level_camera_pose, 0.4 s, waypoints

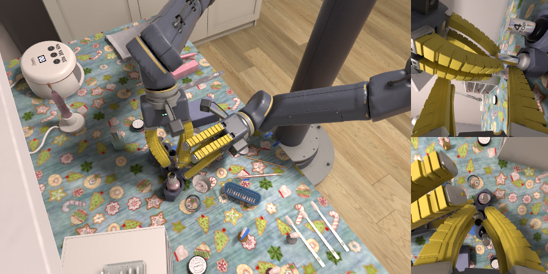R -62 569 329, 9 92 -38, -97 0 -24, 16. L -36 548 304, -78 -1 -63, -17 97 19, 105. Camera 646, 1 83 56, 100 -2 0
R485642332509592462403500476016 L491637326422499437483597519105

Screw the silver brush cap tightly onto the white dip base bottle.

R484642332502592461400500495031 L491640326422500437484597519109
